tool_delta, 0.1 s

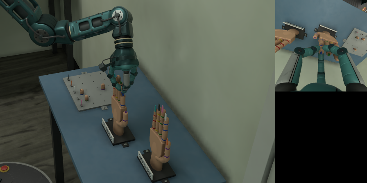R -8 853 1210, 1 100 0, -22 0 98, 9, tips 0 -12 150, 11 7 150, -11 7 151. Base. Camera 1088, 3 58 81, 100 -5 0

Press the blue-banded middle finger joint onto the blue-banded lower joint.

R500500502500500505540t500538469i457475451m543475450 B500500500
